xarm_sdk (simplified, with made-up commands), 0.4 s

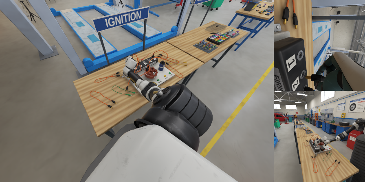R 530 -638 136, -1 -77 -64, 100 -2 0, 4, tips 12 33 123, 16 59 126, 6 45 62, -10 43 56, -23 42 51. Base. Head -52 55. Camera 36 -63 736, 35 -45 -82, -79 -61 0
arm.set_servo_cartesian([530.5, -637.6, 136.3, 180.0, 50.0, 89.1])
arm.set_gripper_position(34)
arm.move_thumb(12.0, 33.2, 123.4)
arm.move_index(15.6, 58.7, 125.7)
arm.move_middle(6.1, 45.4, 62.4)
arm.move_ring(-10.2, 43.4, 55.9)
arm.move_little(-22.6, 42.4, 50.9)
base.move(0.0, 0.0, 0.0)
head.move(-52.3, 55.1)

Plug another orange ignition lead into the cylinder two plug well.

arm.set_servo_cartesian([529.9, -638.9, 131.7, 168.3, 52.4, 79.9])
arm.set_gripper_position(0)
arm.move_thumb(15.0, 51.2, 117.4)
arm.move_index(19.6, 39.7, 118.7)
arm.move_middle(6.0, 45.5, 62.6)
arm.move_ring(-10.2, 43.5, 55.9)
arm.move_little(-22.3, 42.4, 50.9)
base.move(-0.1, -0.1, 0.0)
